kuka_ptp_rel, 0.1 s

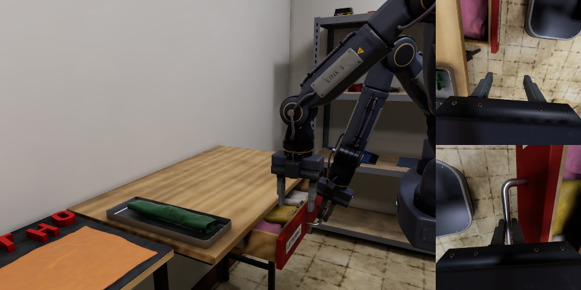R joints -58 70 -25 113 -46 3 0, 383 29 729, 29 0 -96, 96 2 29, 12. L joints 18 16 1 115 -27 46 -87, 377 333 896, 0 0 -100, -100 -2 0, 60. Torso joints 490. Base. Camera 147 1036 1219, 52 -82 -24, -85 -53 -3

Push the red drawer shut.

R: PTP_REL {A1 -0.49, A2 0.99, A3 -1.33, A4 -0.90, A5 0.49, A6 -0.68, A7 0.37}
R: GRIP(0.0)
